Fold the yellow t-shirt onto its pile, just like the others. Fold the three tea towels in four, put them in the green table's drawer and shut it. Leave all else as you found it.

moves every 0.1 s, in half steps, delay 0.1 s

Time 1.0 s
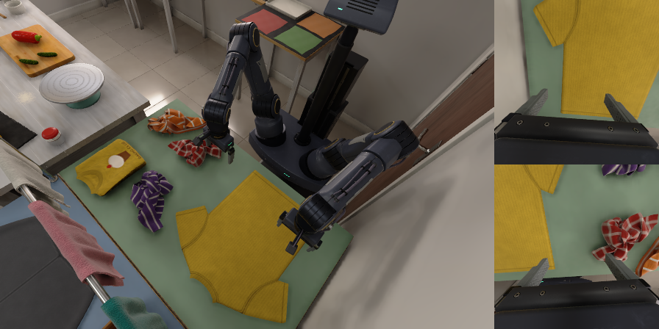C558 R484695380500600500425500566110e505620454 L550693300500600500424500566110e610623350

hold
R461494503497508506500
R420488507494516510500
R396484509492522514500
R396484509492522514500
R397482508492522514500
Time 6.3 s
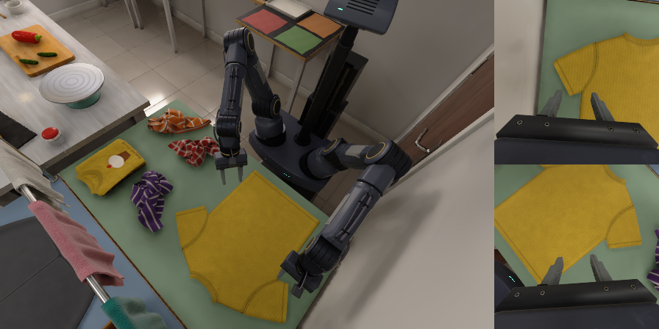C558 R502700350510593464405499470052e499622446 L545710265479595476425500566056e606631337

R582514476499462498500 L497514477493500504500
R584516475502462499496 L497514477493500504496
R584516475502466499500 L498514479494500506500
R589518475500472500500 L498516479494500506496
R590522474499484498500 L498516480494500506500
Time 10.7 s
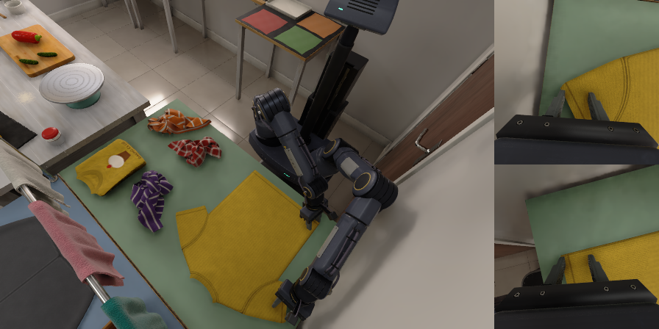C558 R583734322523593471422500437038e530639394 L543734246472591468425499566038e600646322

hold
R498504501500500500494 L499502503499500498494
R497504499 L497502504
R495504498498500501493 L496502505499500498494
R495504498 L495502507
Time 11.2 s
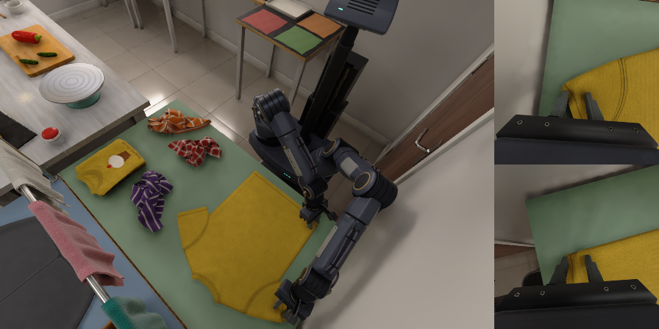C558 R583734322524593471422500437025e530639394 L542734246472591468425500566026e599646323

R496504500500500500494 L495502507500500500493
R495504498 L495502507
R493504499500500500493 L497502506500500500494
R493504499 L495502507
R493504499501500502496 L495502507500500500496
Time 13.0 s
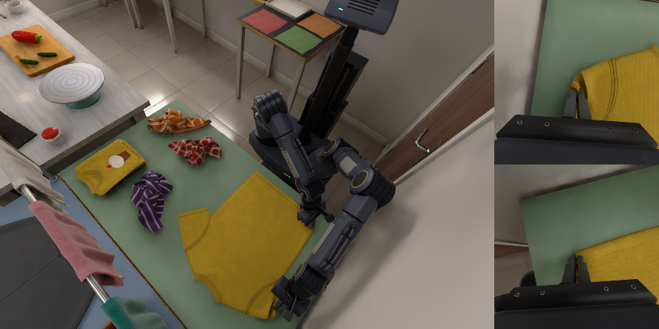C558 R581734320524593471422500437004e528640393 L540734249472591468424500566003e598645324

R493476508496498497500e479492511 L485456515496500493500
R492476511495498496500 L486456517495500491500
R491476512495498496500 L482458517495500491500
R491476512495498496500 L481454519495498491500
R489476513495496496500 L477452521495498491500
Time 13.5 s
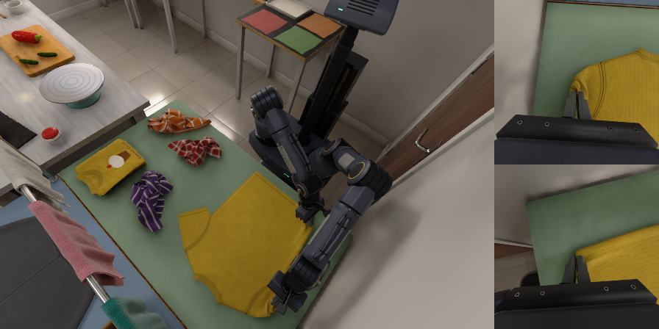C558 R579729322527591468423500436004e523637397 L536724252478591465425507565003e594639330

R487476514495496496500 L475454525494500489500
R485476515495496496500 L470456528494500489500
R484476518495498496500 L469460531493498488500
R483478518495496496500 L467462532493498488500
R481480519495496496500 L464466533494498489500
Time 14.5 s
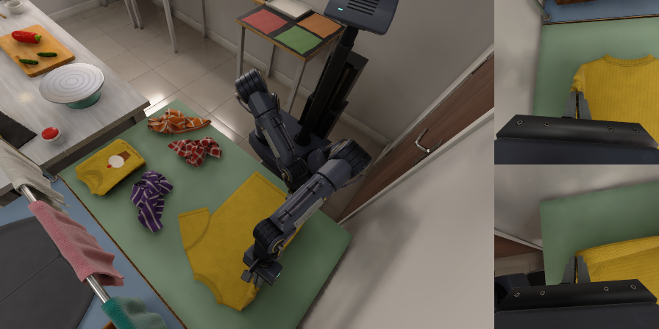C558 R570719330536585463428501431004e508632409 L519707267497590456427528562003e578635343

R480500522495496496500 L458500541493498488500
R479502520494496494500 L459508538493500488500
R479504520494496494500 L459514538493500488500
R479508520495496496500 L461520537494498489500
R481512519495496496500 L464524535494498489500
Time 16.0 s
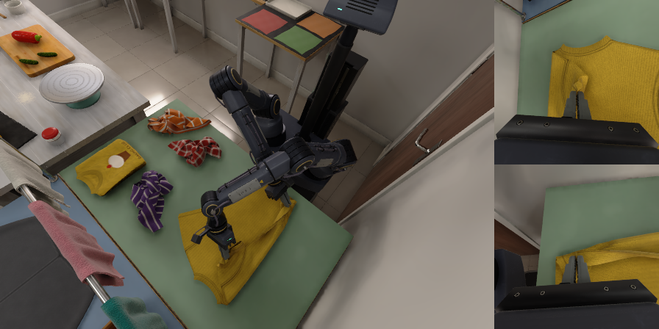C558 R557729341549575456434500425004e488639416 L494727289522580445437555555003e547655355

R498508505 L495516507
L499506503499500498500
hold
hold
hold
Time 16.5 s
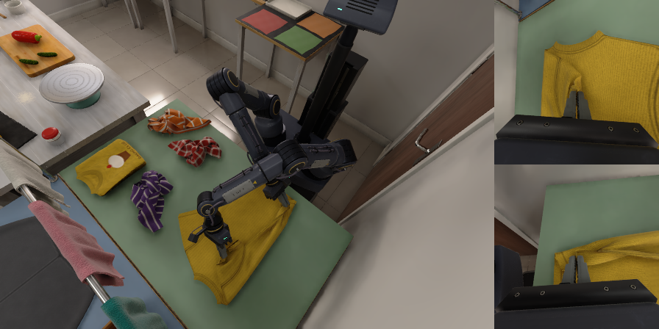C558 R556730342550574456434500425004e487640416 L493731290525579444438557554003e545658355

hold
R502500499 L503498501
L504498500
hold
R503500501
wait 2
R509488495494500494500
R515478490490498490500
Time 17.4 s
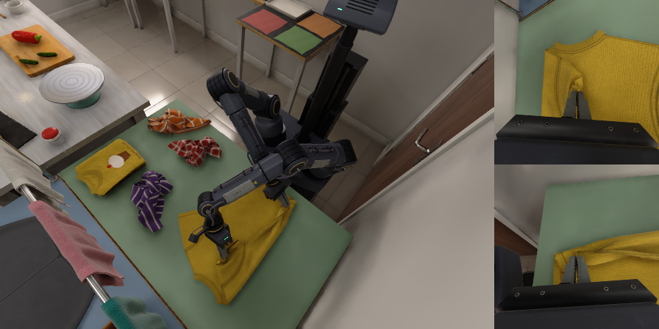C558 R557730341550574456434500425004e487640416 L493731290525579444438557554003e545657355

R517472486488498486500
R519470485488500486500
R519470485488500486500
R520472487488500486500
R519472485488500486500
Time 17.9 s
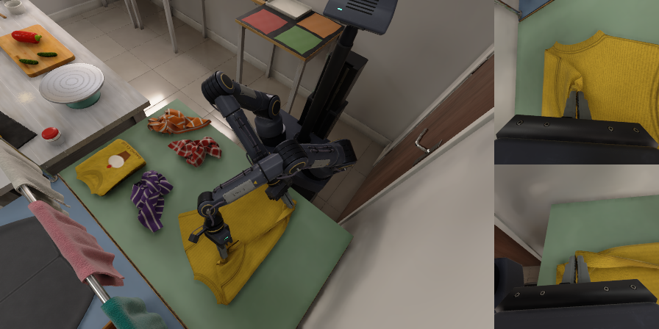C558 R561724337559563449434500425004e481645416 L493731290525579444438557554003e545657355

R522470486485500485500
R521474484486500487500
R521480484488498486500
R523486483489498488500
R523492483490500490500
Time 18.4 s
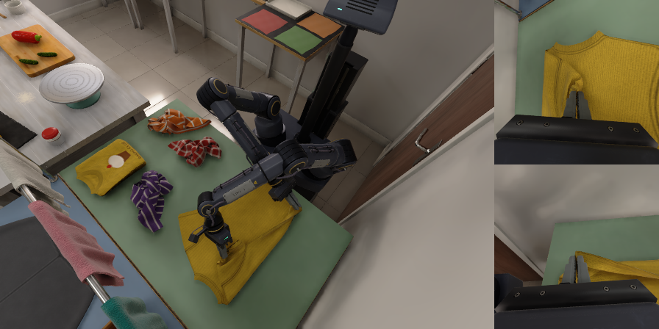C558 R566718333566549443434500425004e477653413 L493731290525579444438557554003e545657355

R526496481491500491500
R526498481493500490500
R519496485493500490500
R512494493493500490500
R499492503491500491500
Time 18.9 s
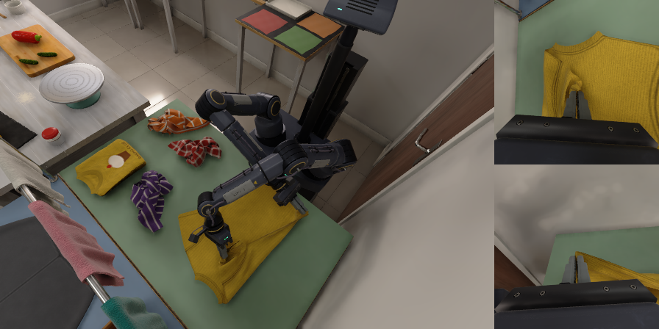C558 R571717329569539439434500425004e476659408 L493731290525579444438557554003e545657355

R491492512492498493500
R483492518494498494500
R482494521497498495500
R482502521499500498500
R483510518502500504500
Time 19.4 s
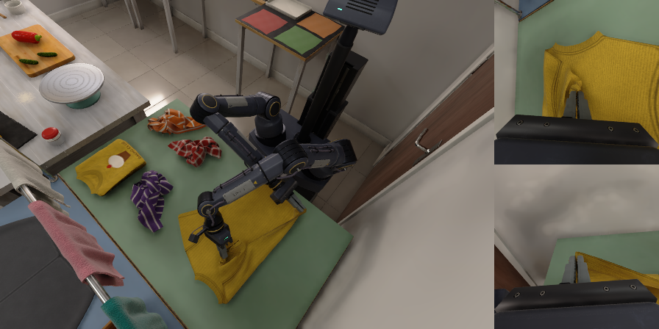C558 R567715332571532438434500425004e468666413 L493731290525579444438557554003e545657355

R481516519506500506500
R481518519507500508500
R481518519507500508500
R483518518507500508500
R491510512
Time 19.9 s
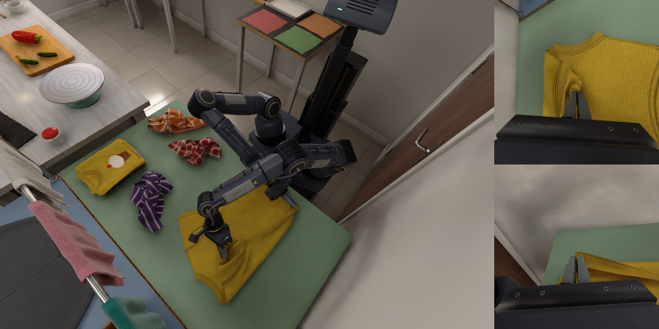C558 R562719337569539439434500425004e467663418 L493731290525579444438557554003e545657355

hold
R500500500501498502500
hold
hold
hold
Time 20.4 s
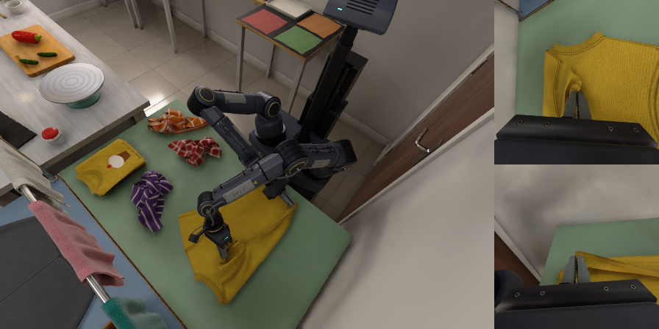C558 R561720337569541440434500424004e467663419 L493731290525579444438557554003e545657355

hold
L499498503507500508510
L496500505516500516511
L496500505519500522500
L495500507519500522516
L492500511518500520500
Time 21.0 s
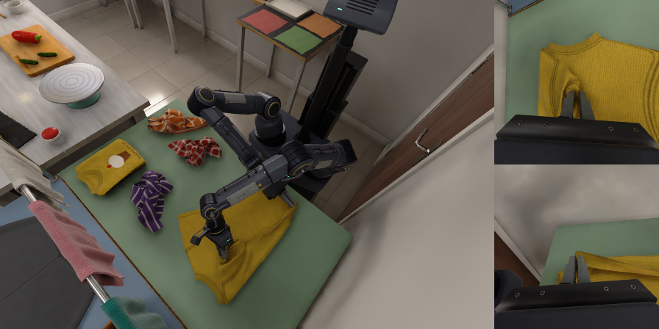C558 R561720337569541440434500424004e467663419 L492731290515586452433545559019e550653351

L491500512519500522505
L487500514519500522500
L484500516518500520500
L481502519511500512500
L482500521506500506500
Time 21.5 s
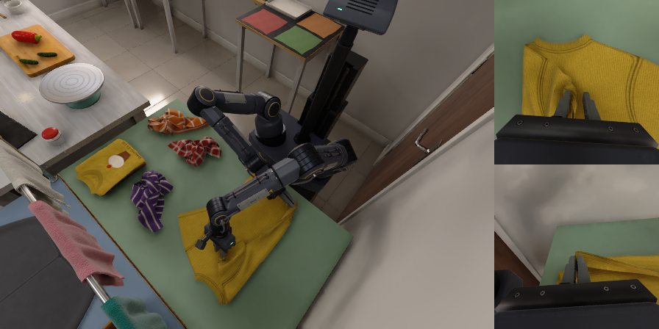C558 R561720337569541440434500424004e467663419 L488732294499594466427522564024e555650347

L478498523
L477498521
L477500521
L479498520500500500503
L484492520
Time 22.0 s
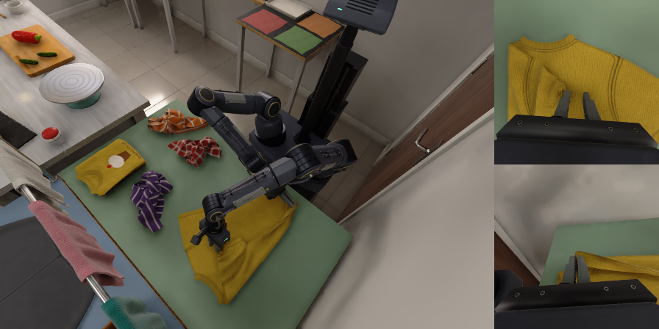C558 R561720337569541440434500424004e467663419 L482732299498595467426521564024e552653349

L490486519500500500507
L499476514
L505470513500500500505
L508468511
L508470511500500500505
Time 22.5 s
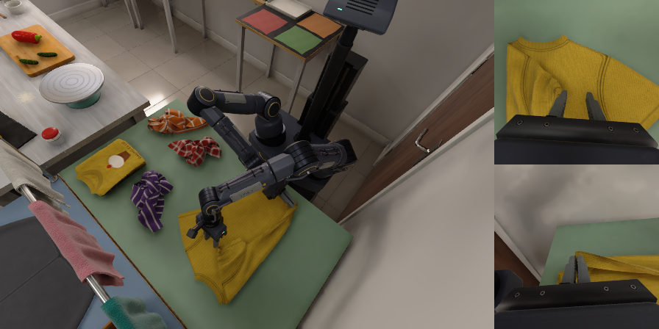C558 R561720337569541440434500424004e467663419 L481727303498595467426521564036e552650351

L507468510
L508468511500500500504
L508468511
R503498501 L508468511500500500505
R506494499499500498500 L507470510
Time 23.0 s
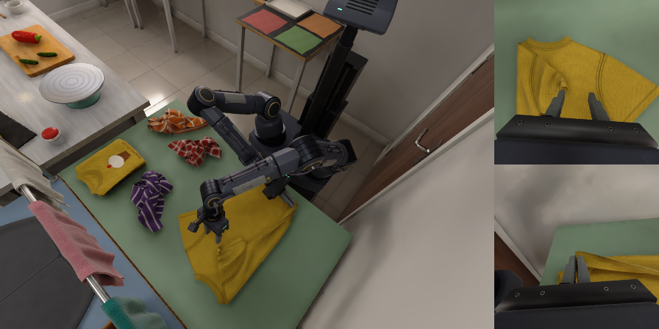C558 R561720337569541440434500424004e467663419 L482719305498595467426521564050e555646353

R509490495 L512468509
R511488494496500497500 L541468508507500501500
R512488493 L573466504513498500504
R512490493496500497500 L591466496518498499500
R511490494 L592468498520498498500e576462472
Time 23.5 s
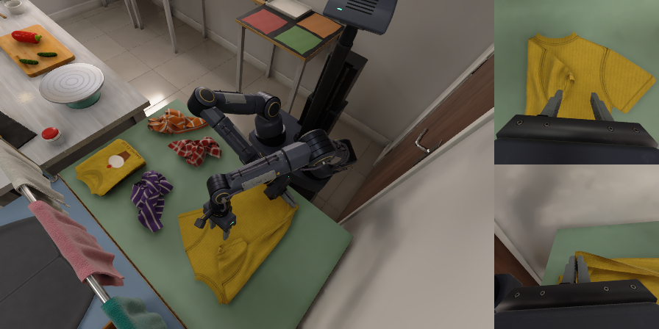C558 R563718336570539439434500425004e468663417 L492711307498596473426517565054e566637352

R510488493498500496500 L594466497520498498500
R510486493 L591466501520498498504
R511488494496500497500 L590466502520498498500
R511488494 L593464500520498498500
R511490494 L589466500520500498500
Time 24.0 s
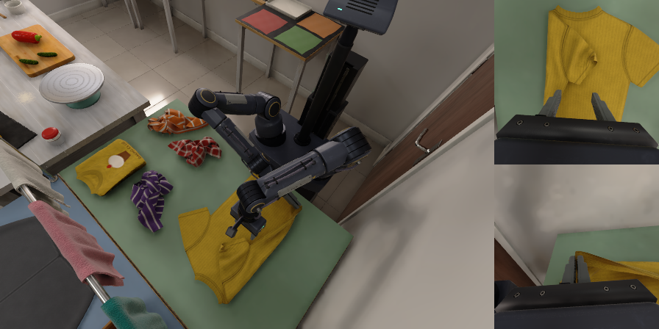C558 R565715334570536438434500425004e469663415 L516703306499599490425506566058e586628348

R508490493499500498500 L587466501518500499500
R505492497 L556478502511498499500
R503496501 L522492502504498498503
L501500502
hold
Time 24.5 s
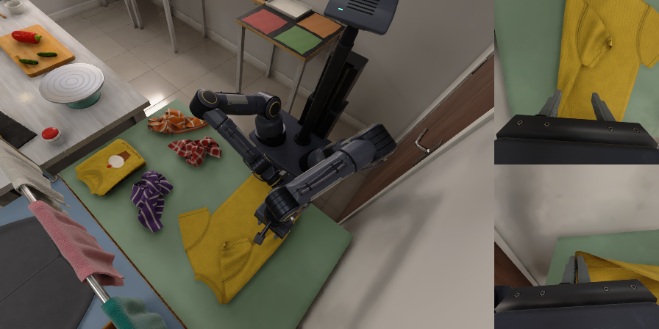C558 R566714333570535438434500425004e469663415 L530698306500600500425500566058e595626348

hold
hold
hold
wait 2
L525504509506508506497
L552508515510514515494
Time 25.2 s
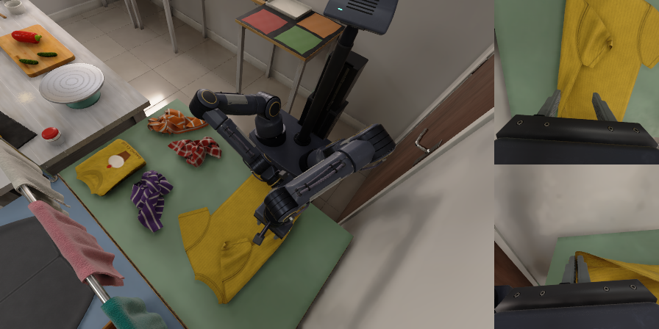C558 R566714333571535438434500425004e469663415 L530698306500600500425500566061e596625348

L569508517512516518500
L569508517512518518497
L564510518511518517500
L564510518511518517500
L565510519512518518500
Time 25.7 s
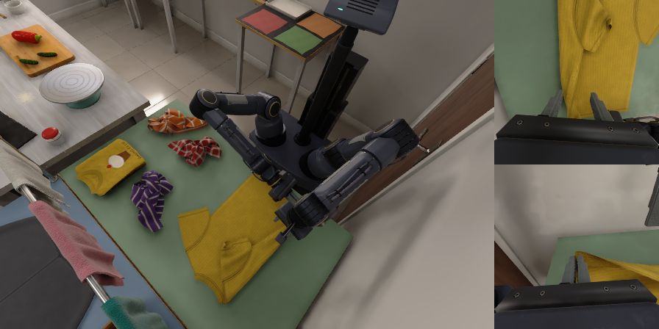C558 R566714333571535438434500425004e469663415 L546701310485598511437482576052e614622352

L561514524511516517500
L553522530508512511500
L540532535505506504497
L525542539
L513548536500500500500
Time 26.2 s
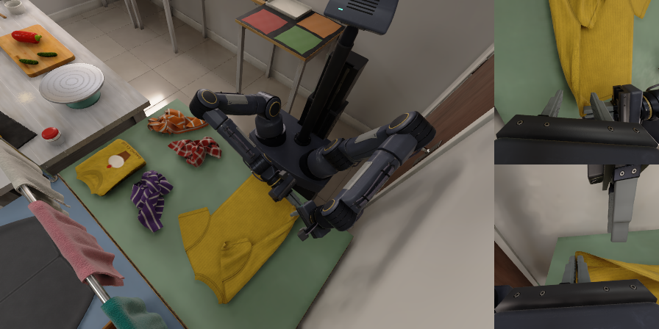C558 R566714333570535438434500425004e469663415 L559707317477595520448470580050e623621358

L503556530
L496558522
L493540513
L497514506
hold
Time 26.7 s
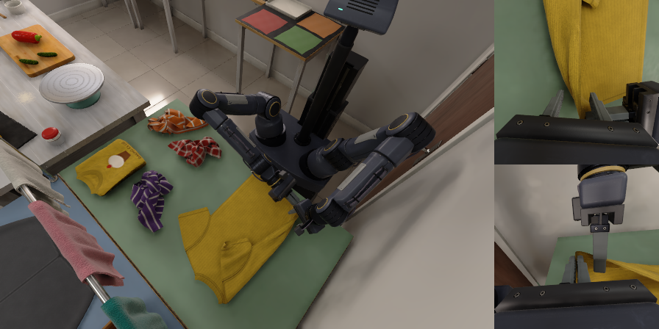C558 R566714333570535438434500425004e469663415 L559719323477595520448470580049e622621355

hold
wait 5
L499500503500500500475
L499502503500500500460
L499504503500500500460
L501502502500500500460
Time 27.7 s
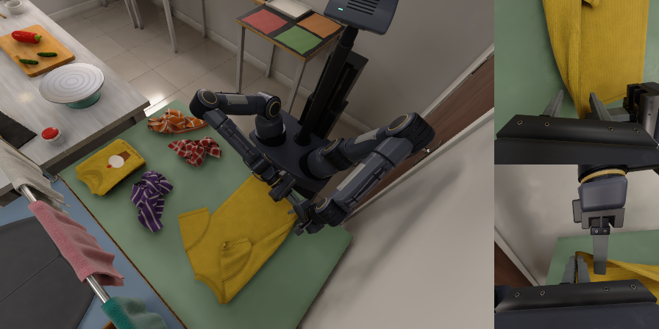C558 R566714333570535438434500425004e469663415 L559719323477595520448470580037e621621355

L501500502500500500470
hold
hold
hold
hold
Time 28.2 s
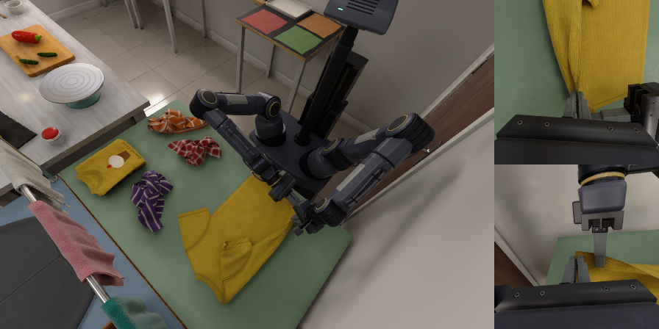C558 R566714333570535438434500425004e469663415 L559720323477595521448470580002e621621355

hold
R501498502499500498519
hold
hold
hold
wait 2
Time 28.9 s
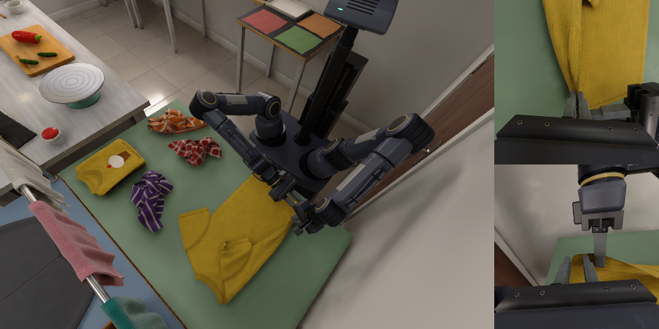C558 R566714333571534438434500425023e469664414 L559720323477595521448470580002e621621355

hold
R484492518
R459482543499500503503
R438478554505504504500
R433480545515512508507
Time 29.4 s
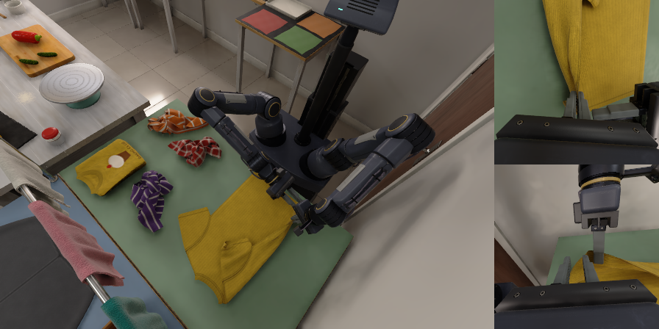C558 R561712338570535438434500425023e464662425 L559720323477595521448470580002e621621355

R433482532524518510500
R434482520527520513504
R433484516527522513500
R432484514527522513504
R432484517527522513500
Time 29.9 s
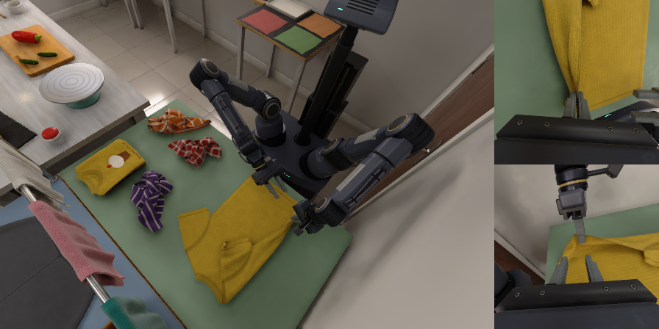C558 R543708344555554437422507438037e473643443 L559720323477595521448470580002e621621355

R432482517527520513504
R432482517528520514500
R429484516528522514503
R433486516527522513500
R435488515526524513500
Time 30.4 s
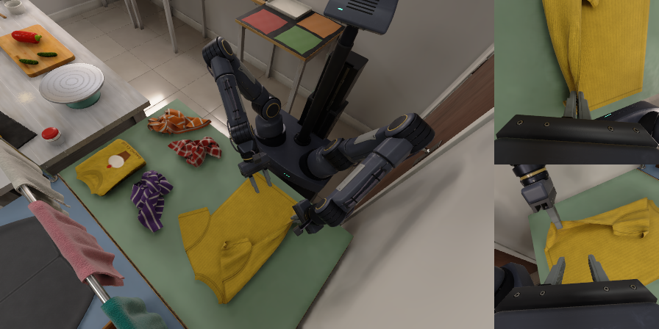C558 R525704348536574444411511456044e484631451 L559720323477595521448470580002e621621355

R438492511524526510500
R444496505519530506500
R445502503515534503500
R448506501514534504500
R448508501514534504500
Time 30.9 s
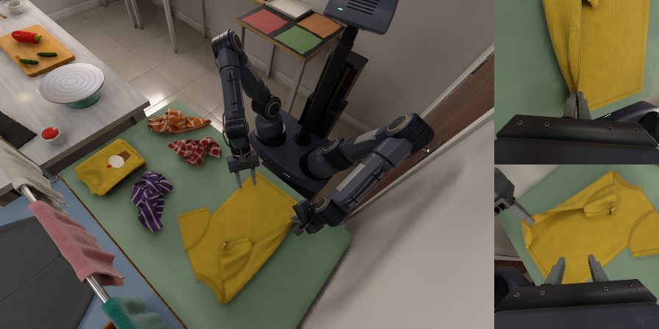C558 R510703350518586452402511483044e491627451 L559720323477595521448470580002e621621355

R450508500514534504500
R450506500514536504500
R451506502515534503500
R451506502515534503500
R451508502513534502500
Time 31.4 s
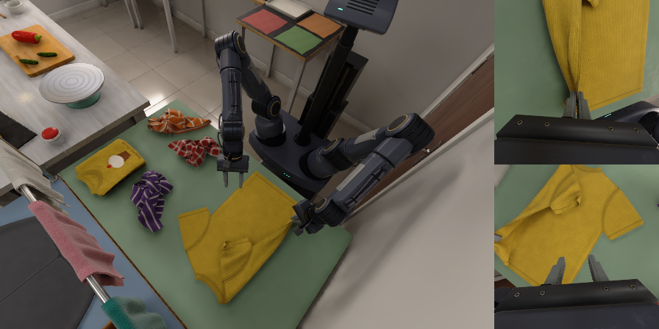C558 R496705349501592461402508517044e492626446 L559720323477595521448470580002e621621355

R451506502514534504500
R451506502514534504500
R451506502515536503500
R452506503514534501500
R465504503511526503500
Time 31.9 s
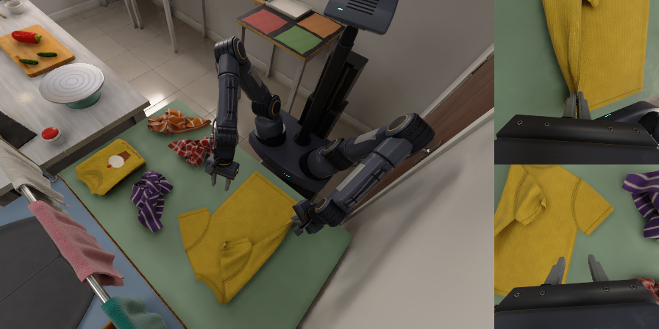C558 R484707349489596474410502545044e492627439 L559720323477595521448470580002e621621355

R483502502
hold
hold
hold
L505502493503504510500
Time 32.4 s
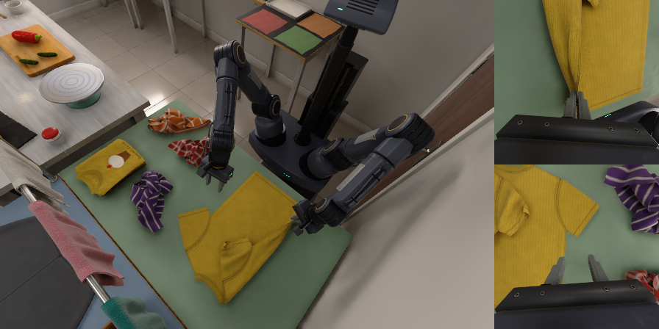C558 R480707349486597478414499552044e492628437 L559720323477595521448470580002e621621355

L509504488508510519500
L514506483511512521500
L513506486511512521500
L515506485510512522500
L512506484510512522500
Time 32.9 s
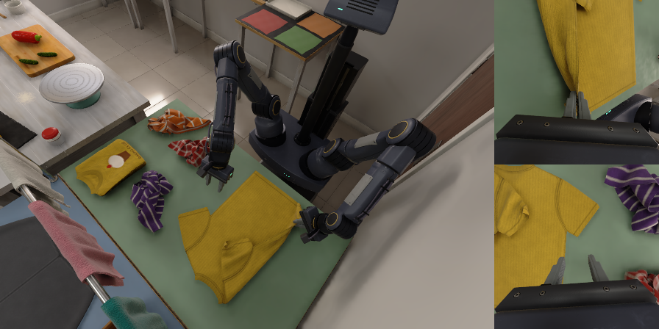C558 R480707349486597478414500552044e492628437 L562721319463588531462456581002e622623351

L514508483510512518500
L512512484508508514500
L511516483
L512522480
L512524480
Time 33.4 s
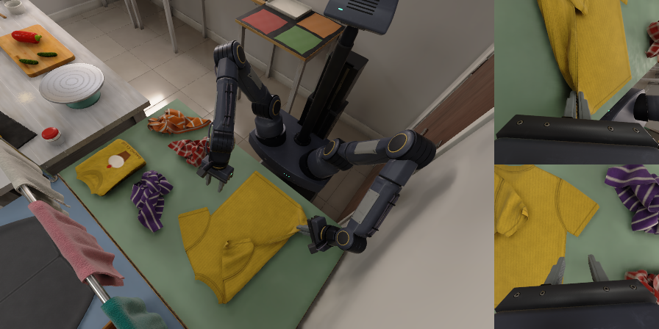C558 R481707349486597478414499552044e492628437 L565725314457582538472448581002e621627344

L512522480500500500522
L514508483
L517492489500502500535
L527474490
L531466490499498498515
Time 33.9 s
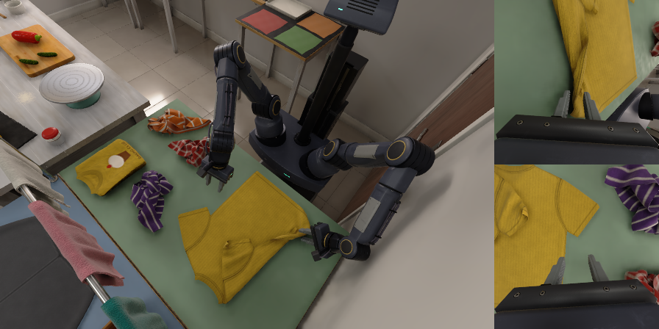C558 R480707349486597478414499552044e492628437 L569726310457582538472448581037e622628342

L529470498493494490500
L523478508488490482500
L517482518484488475500
L514486522480488472500
L513488525479486470500
